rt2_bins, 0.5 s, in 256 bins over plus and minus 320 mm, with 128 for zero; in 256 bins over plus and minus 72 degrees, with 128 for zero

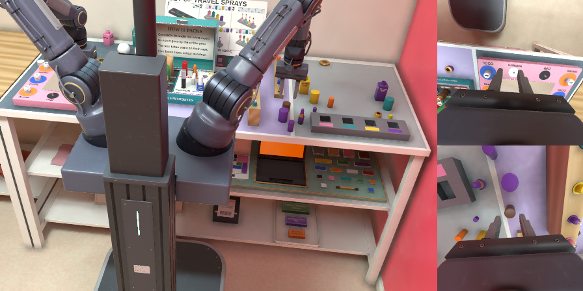R 454 -408 852, 0 0 -100, 10 99 0, 40. L 311 308 927, 0 0 -100, -1 100 0, 32. Base. Camera -1074 -245 1749, 79 4 -61, 9 -100 5

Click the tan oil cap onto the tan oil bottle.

0 128 127 114 128 128 128 162 128 128 128 128 128 128 180 128 128 128
